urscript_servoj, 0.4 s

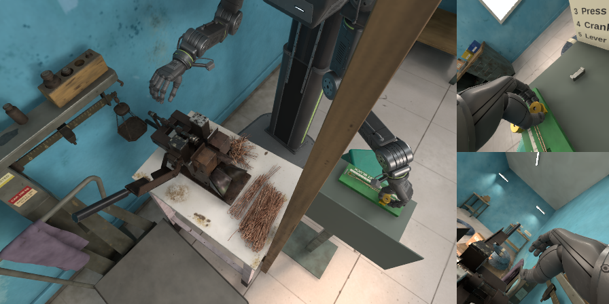R joints 2 12 -21 119 -6 -38 17, 536 -83 285, 64 18 -74, 72 20 67, 35, tips 12 15 105, 18 63 106, 3 63 105, -10 64 102, -23 65 92. L joints -3 -1 63 101 -16 -74 37, 205 570 79, 1 -11 -99, 15 -98 11, 19, tips 15 -23 104, 19 -55 105, 5 -54 104, -8 -34 53, -18 -33 48. Torso joints 859. Base. Camera 771 460 925, -33 -38 -87, -73 69 -2
servoj([0.0311, 0.2135, -0.3699, 2.0688, -0.0988, -0.6629, 0.3054]) # right
rq_move(143) # right
set_thumb([0.012, 0.015, 0.105]) # right
set_index([0.018, 0.063, 0.106]) # right
set_middle([0.003, 0.063, 0.105]) # right
set_ring([-0.010, 0.064, 0.102]) # right
set_little([-0.023, 0.065, 0.092]) # right
servoj([-0.0448, -0.0126, 1.0985, 1.7601, -0.2820, -1.2977, 0.6469]) # left
rq_move(194) # left
set_thumb([0.015, -0.023, 0.104]) # left
set_index([0.019, -0.055, 0.105]) # left
set_middle([0.005, -0.054, 0.104]) # left
set_ring([-0.008, -0.034, 0.053]) # left
set_little([-0.018, -0.033, 0.048]) # left
set_torso([0.859])
set_base([0.000, 0.000, 0.0000])

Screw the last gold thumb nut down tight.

servoj([0.0328, 0.2116, -0.3706, 2.0615, -0.1001, -0.6587, 0.3056]) # right
rq_move(142) # right
set_thumb([0.012, 0.015, 0.104]) # right
set_index([0.018, 0.064, 0.105]) # right
set_ring([-0.010, 0.063, 0.102]) # right
servoj([-0.5806, 0.3284, 0.8384, 1.6898, 0.6814, -0.9653, -0.0862]) # left
rq_move(242) # left
set_thumb([0.014, -0.040, 0.099]) # left
set_index([0.018, -0.047, 0.103]) # left
set_middle([0.005, -0.046, 0.102]) # left
set_ring([-0.008, -0.034, 0.050]) # left
set_little([-0.017, -0.033, 0.045]) # left
set_torso([0.860])
set_base([0.000, 0.000, 0.0001])
